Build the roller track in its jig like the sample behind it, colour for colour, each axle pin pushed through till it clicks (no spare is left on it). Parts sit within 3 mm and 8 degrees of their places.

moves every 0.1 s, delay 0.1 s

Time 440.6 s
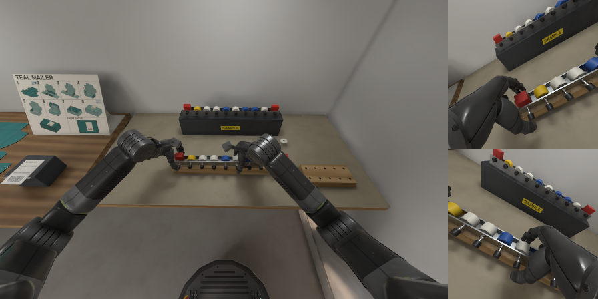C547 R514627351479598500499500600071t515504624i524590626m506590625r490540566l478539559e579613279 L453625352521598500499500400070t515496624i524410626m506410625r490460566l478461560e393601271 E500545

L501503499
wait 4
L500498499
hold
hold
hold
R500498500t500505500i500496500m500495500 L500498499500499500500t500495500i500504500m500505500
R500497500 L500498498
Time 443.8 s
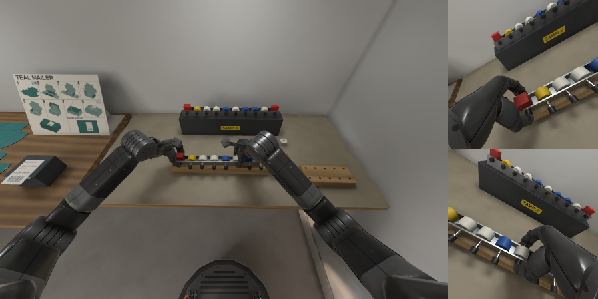C547 R513627354479598500501500600040t515518625i524573625m506573625r490540558l478540553e577612281 L452627355521598499499499400040t516482624i525427625m507427625r490459557l478460552e394602271 E500545

R501499497t500499500i499502500m500501500 L501499497t500501500i500498500m500498500
R501499496t500498500i499502500m500502500 L501499496t500502500i500498500m500498500
R501498495t500493500i500509500m500509500r500500502l501500502 L501498495t500508500i499492500m500491500r500500502l501500502
R501497495t500489499i500516499m500515499r500498503l501499504 L501497495t500511500i499485500m500485500r500500504
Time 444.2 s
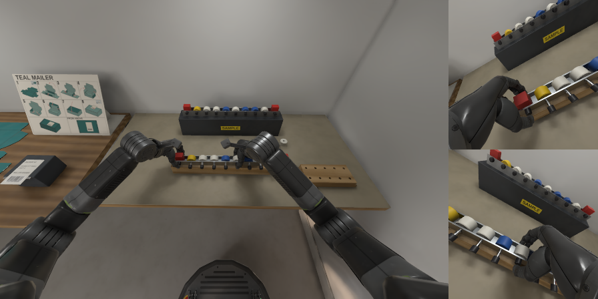C547 R513627353479598500501500600046t515516625i523577625m506577625r490541559l478540553e577613281 L452627354521598499499500400046t516484624i525423625m507423625r490459558l478461553e394602271 E500545

R501494496t500489500i500520499m500519499r500498503 L501494496t500512500i498481499m499480499r500501503l500500504
R500489497i500510500m500509500r500500502l500500504 L500488496t500507500i499490499m499491500r500500502
R503485497i501499500m500500501r500500502l500500502 L504485497500500503500i500501500m499500500r500500502l500500503
R509486497i501494500m500496500r500500502l500500502 L512486497500500507500m500505501
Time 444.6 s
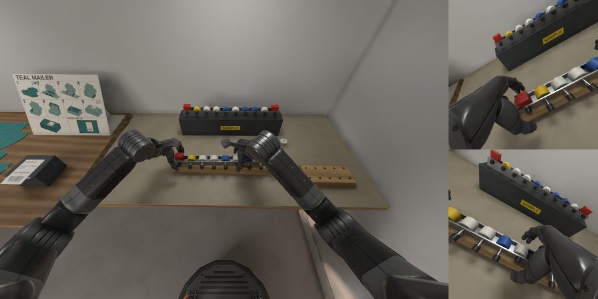C547 R513624352479598500501500600076t515504624i523595625m506594625r490539562l479539558e577612281 L452624353521598500499500400076t516497624i523406625m507406625r490460562l478461557e393601271 E500545

R518490498500499500500i500496500m500497500r500500502e516495499 L522490498500500512500r500500502l501500502
R526495499 L531495499501500516500t500499500r500500502
R528501499t500501500r500501501 L531500499501500517500
R523509499500499500500r500501501 L524506499501500514500r500500502l500500501
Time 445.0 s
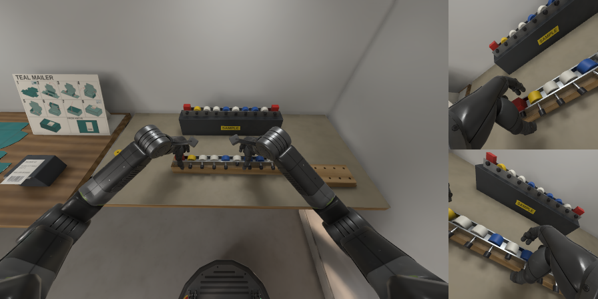C547 R521621352480598500500500600072t515503625i523590625m506590625r490539565l479539559e582611281 L461622352504600500499500400072t515497624i524410625m507410626r491460564l479461559e400601278 E500545

R514512499 L513510499500500509500
R506513499 L505513499
R501510499 L501511499
hold
